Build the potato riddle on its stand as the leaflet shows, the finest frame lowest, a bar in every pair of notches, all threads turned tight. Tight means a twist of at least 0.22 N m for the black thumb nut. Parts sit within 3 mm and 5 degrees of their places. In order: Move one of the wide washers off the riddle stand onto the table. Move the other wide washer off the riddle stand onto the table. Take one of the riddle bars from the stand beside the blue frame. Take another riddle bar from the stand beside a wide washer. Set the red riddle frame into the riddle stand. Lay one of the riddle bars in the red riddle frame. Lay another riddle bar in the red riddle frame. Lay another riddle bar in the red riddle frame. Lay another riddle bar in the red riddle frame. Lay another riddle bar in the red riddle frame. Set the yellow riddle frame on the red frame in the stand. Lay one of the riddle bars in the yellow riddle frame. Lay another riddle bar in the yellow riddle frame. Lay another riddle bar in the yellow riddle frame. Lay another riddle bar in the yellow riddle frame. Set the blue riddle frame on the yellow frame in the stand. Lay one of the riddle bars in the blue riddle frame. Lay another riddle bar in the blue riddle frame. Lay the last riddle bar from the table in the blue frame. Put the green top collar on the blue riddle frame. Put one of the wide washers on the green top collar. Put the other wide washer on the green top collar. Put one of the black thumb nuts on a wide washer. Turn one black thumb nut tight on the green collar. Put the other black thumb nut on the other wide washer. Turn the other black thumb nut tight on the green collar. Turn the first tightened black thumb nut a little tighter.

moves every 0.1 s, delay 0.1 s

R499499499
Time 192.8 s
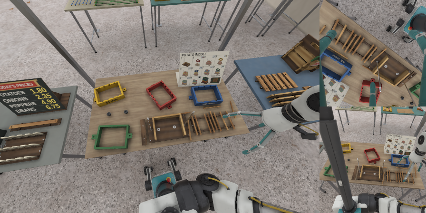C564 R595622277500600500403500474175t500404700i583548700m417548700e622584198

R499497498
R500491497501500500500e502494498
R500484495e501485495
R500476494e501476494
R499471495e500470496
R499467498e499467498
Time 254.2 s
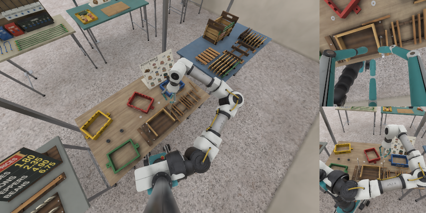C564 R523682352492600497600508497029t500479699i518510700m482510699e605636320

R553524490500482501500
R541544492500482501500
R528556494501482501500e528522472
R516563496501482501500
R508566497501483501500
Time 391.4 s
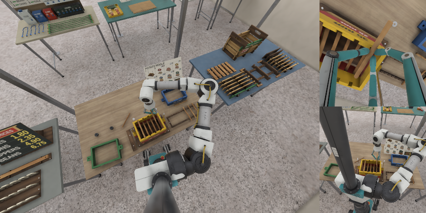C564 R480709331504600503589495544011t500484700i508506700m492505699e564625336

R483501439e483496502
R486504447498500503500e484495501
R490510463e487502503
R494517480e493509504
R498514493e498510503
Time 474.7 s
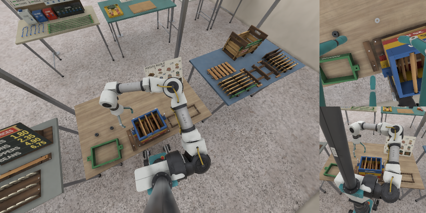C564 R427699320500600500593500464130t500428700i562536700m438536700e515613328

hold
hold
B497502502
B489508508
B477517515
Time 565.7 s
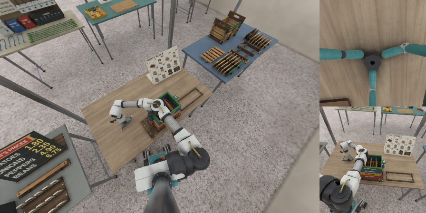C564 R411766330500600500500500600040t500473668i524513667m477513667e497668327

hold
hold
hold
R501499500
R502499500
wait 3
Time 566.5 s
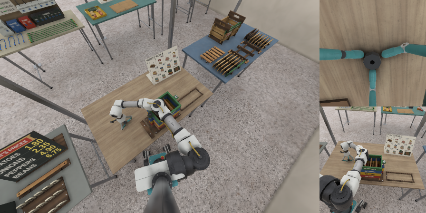C564 R412766330500600500500500600040t500473668i524513667m477513667e497668328

Rt500502500i498499500m502499500
Rt500505500i495498500m504498500
Rt500505500m504498500
Rt500505500i496498500m504498500
Rt500505500i496497500m504498500
Rt500500499i500499500m504498500
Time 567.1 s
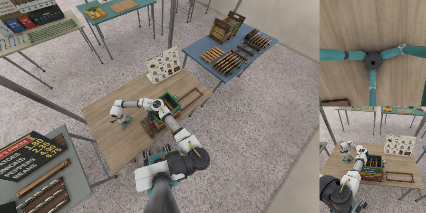C564 R412766330500600500500500600029t500480668i519511668m482510668e497668328

Rt500502499i498498499m502499499
Rt500505496i494496496m505497496
Rt500509495i489495494m508495495
Ri489494494m509495495
Ri490494495m508495496
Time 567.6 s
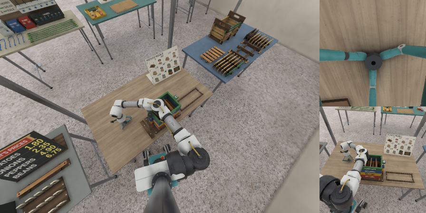C564 R412766330500600500500500600027t500481666i518511667m483510666e497668328

Rt500507497
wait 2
R500486499
R501474502500499499500
R507466516500498500500
R514467530500497500500
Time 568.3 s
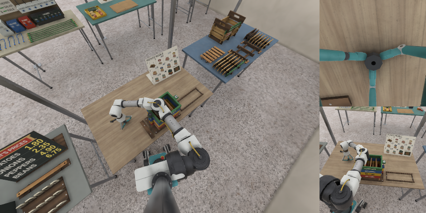C564 R412761330500600500500500600027t500481666i518511667m483509666e499664329

R522470545500497500500
R525472552500496500500
R527473556500496500500
R528474556500495499500
R530473554500495499500
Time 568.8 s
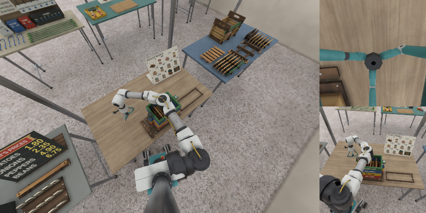C564 R422748351500600500494500600027t500481666i518511667m483509666e509658335

R534472550500494499500t500506498i490493495m509496496
R539470545501494500500
R544468540501493500500
R548467534500493500500
R551466529500493500500
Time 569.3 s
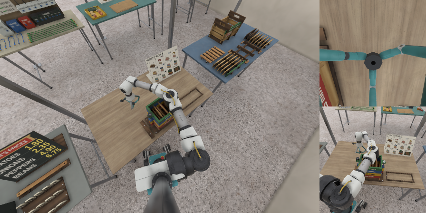C564 R438736372500600500485500599027t500480667i518510667m484509666e523651339

R553466524500494500500
R555466520500493499500e546480505
R556466515500493499500e547480503
R557466513500493499500e547482501
R558466509500493499500e550484498
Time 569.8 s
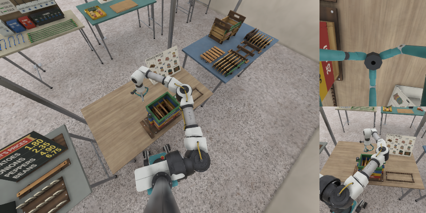C564 R462721382500600501474499597027t500480667i518510667m484509666e544643342

R558465508499493499500e549484495
R558466505499493500500
R559466504499493500500
R559467503500493499500
R559466501500494499500
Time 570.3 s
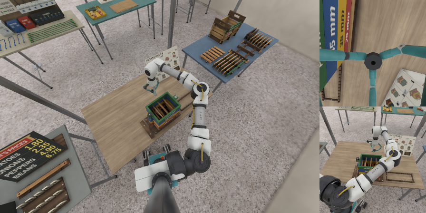C564 R488707386500600500464500593027t500480667i518510667m484509666e567636338

R559466500500494499500
R559467498500494499500
R560467496499494499500
R559468492499495499500
R556470484499495500500e544494476
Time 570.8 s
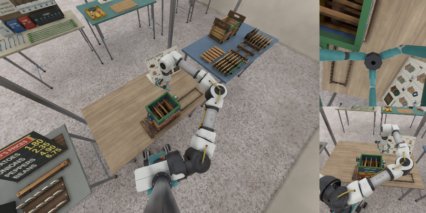C564 R514692386500600500455500589027t500480667i518510667m484509666e586632330

R552475474500495500500e545495473
R540484463500496499500
R526493458500497499500
R513504465
R505511477
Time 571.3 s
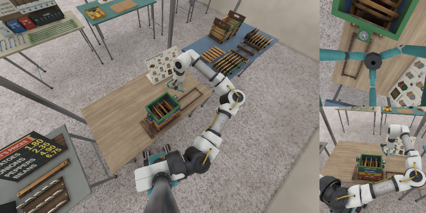C564 R533685373500600501450499586027t500480667i518510667m484509666e603632320

R501510488
hold
R499500498499499500500
hold
hold
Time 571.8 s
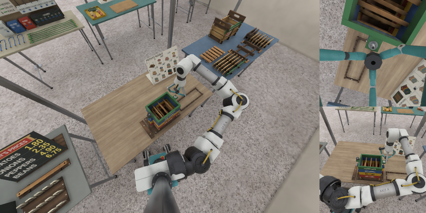C564 R534688369500600500449500586027t500480667i518510667m484509666e605633319

hold
R499499498
hold
R497502495
R494507490
R492510487
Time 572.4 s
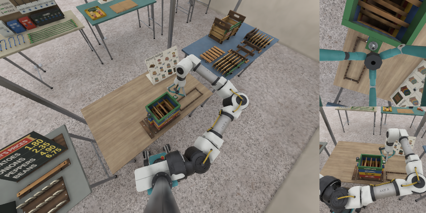C564 R533689368500600500449500586027t500480667i518510667m484509666e605634319

R494510490
R497509495
R499507498
R500505499
R500503499
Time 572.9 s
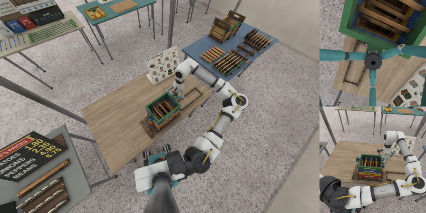C564 R532694366500600500449500586027t500480667i518510667m484509666e605635319

R499503499
R499503499
R499503498
hold
hold
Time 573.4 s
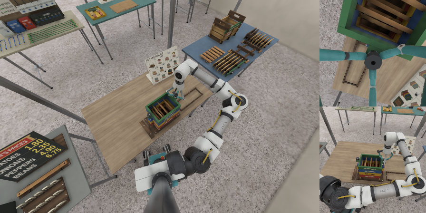C564 R532696366500600500449500586027t500480667i518510667m484509666e606636318

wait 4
R498498498
hold
hold
R498501498t500510496i486492492m512494494
R498504498t500511495i485491491m513494493
R497506498
R497506498500501500500
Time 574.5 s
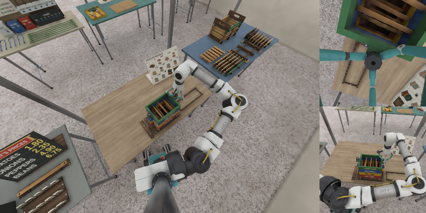C564 R532697366500600500449500586026t500481667i517511666m483509666e605636319

R497504498500506500500
R497502498501515500500e502499498
R497499498501534500500
R497499498500552499500
R497500498500565500500e501496498
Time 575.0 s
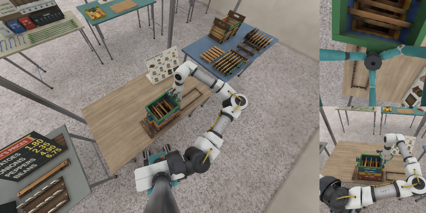C564 R531698366500600500481500598026t500481667i517511666m483509666e605636319

R496500498500570500500
R497499498501571500500
R497499499500571499500
R497499499500571499500
R497499499500571500500e501496498
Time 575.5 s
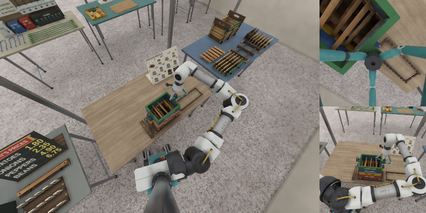C564 R531698366500600500576500564026t500481666i517511666m483510666e605635319

R497499499500571500500
R498499499500572500500
R498499500500572499500
R498499500500572499500e500497499
R498499499500571499500
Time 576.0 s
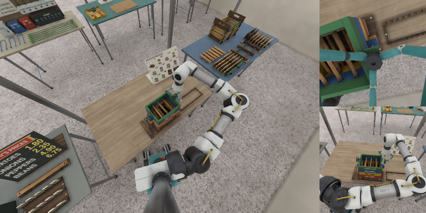C564 R531698366500600500593500463026t500482666i518511666m484510666e605633318

R499499499501571500500
R499499499501571500500e501497498
R499499499500571500500
R499499498500571500500
R499499498500570500500e501496498
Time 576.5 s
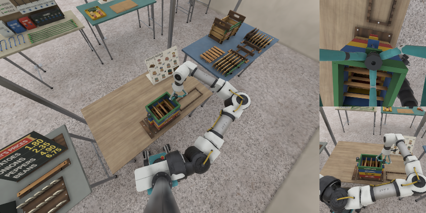C564 R531698366500600500511500401026t500481666i518510666m484510666e605631317

R499499498500570500500
R499499498500570500500
R499499498500571500500e501497498
R499499497500571500500
R499499497500571500500
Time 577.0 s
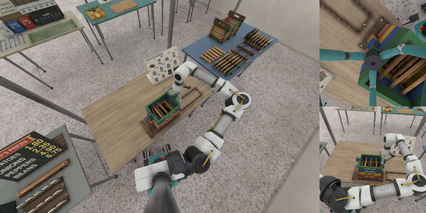C564 R531698366500600500418500443026t500481667i518510666m484509666e605629317

R499499497500570500500e501497498
R498499497500570500500
R498499497500567500500
R498499497500547500500
R497498497500524500500
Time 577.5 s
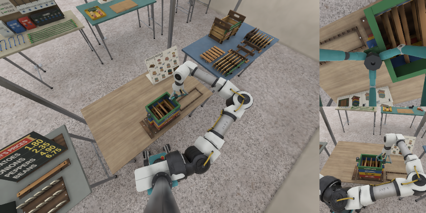C564 R531698366500600500408500538026t500481667i518510666m484509666e605627316

Re501499499
hold
hold
R497499497
Rt500508496i489494495m510496495
R497498497501501500500t500503499i496498499m504498499
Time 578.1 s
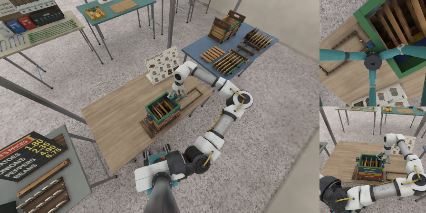C564 R531698366500600500410500545026t500481667i518510666m483509666e604627316

Rt500499500i500500501m500500501
R497498497500497499500t500499500i501500500m500501500
R498498497500488499500t500499499i502501499m499501499
R498498498500467499500t500498499i502501499m499501499
R498498498501446500500t500497500i503502500m499502500e503505499
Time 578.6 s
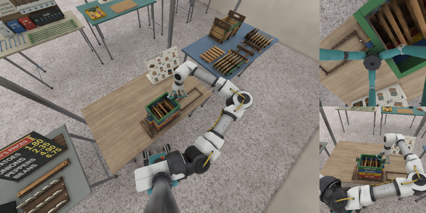C564 R531698366500600499408500538032t500478667i519511666m480510667e604627316

R499499499501432500500i502501500m499502500
R500499499500428500500t500498500m499501500
R500499499500427500500e502505500
R499499499500427500500m499500500
R499499498500427500500i501500501
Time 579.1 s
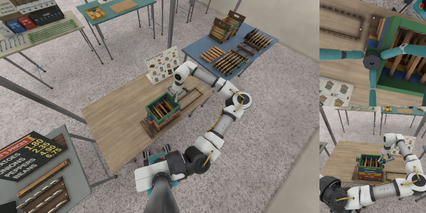C564 R531698366500600500419500441037t500474667i521512666m479512667e605629317

R499499498500427500500t500500501m499501501
R499499499500426500500i501501501e502505500
R500499499501426500500
R500498499501427500500
R499498499501427500500
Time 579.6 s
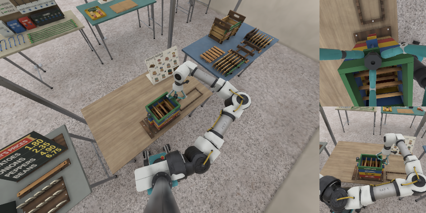C564 R531698366500600500518500402038t500474668i522513667m478513667e606631317

R499499499500427500500e500504501
R499499498500426500500
R499499498500427500500
R499499498500427500500
R499499499500427500500e502506500
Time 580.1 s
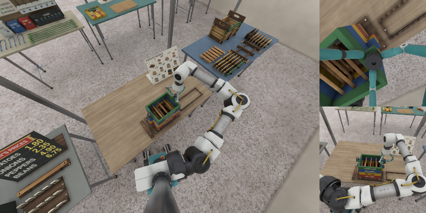C564 R531698366500600500596500473038t500474668i522513667m478513667e606634318

R500499499500426500500
R500498499500426500500
R499498499500427500500e503504499
R499499499500427500500
R499499498500427500500
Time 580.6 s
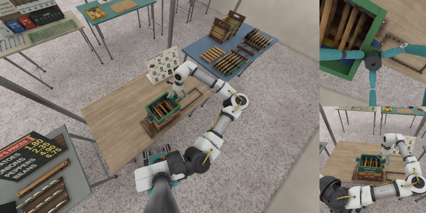C564 R531698366500600500566500575038t500474668i522513667m478513667e606635318

R499499498500427500500e502503499
R499499499500427500500
R499498499500426500500
R499498499500430500500
R499498499500451500500
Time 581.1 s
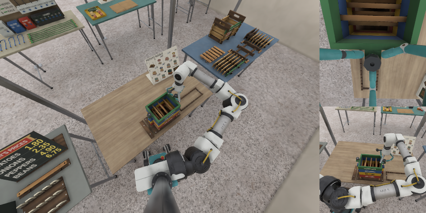C564 R531698366500600500462500592038t500474668i522513667m478513668e606636319

hold
hold
hold
hold
R500499498500498500500t500505500i496498500m504498500
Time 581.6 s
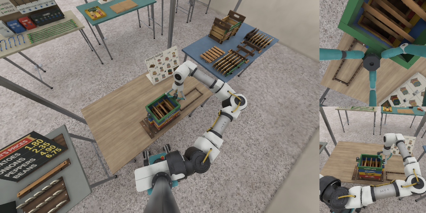C564 R531698366500600500435500576038t500474668i522513667m478513668e606637319

hold
R499499498500502500500t500505500i496497500m504498500
R499499499500512500500t500501500i496497500m500499500
R499499499500533500500i496498501e501496498
R499499499500553500500t500501499i499500500m501499499
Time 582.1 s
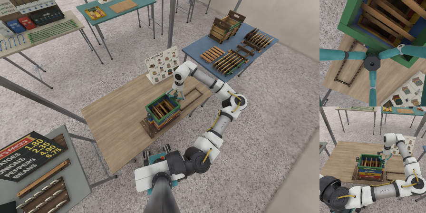C564 R531698366500600500445500584030t500478668i517509668m481511668e606637319

R499498499501567500500t500506497i495498497m507496497
R500499499500572500500t500510495i490495494m512493494
R500499499500573500500t500513493i486493491m515490491e501497498
R499498498500573500500i486494492
R499498498500573500500t500511494
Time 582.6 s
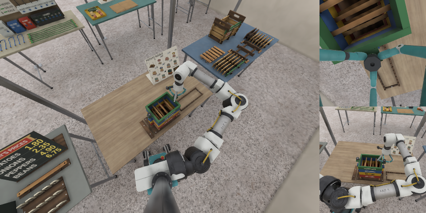C564 R531698366500600500546500589026t500481666i517508666m483512667e606635318

R499497498500573500500t500510495
R499497498500573500500i486494493m513489492e502498498
R499497497501574500500
R499497497501574500500e502495497
R499497497501573500500
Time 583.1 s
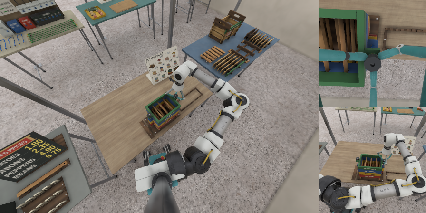C564 R531698366500600500600500497026t500482666i517508666m483512667e606633317

R498497497500573500500i485495492
R498497497500573500500e501496498
R497497497500573500500
R497497497501573499500
R497497497501573499500
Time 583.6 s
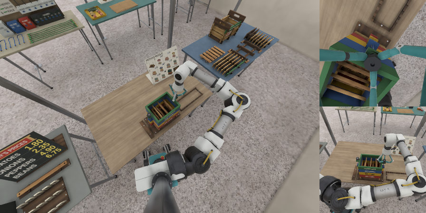C564 R531698366500600500541500409026t500482666i517509666m483512667e605632317

R496497497500573500500e501496498
R496497497500573500500e500494498
R496497498500574500500i484496492m513489492e500493498
R496497498500574499500
R496497498501573499500
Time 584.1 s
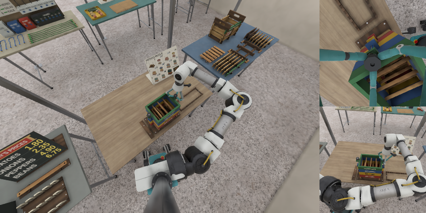C564 R531699366500600500436499423026t500481666i517509666m482511667e605630317

R496497499501573499500
R496497499500573500500e500495498
R496497500500573500500
R497497500500569500500
R497497500500548500500
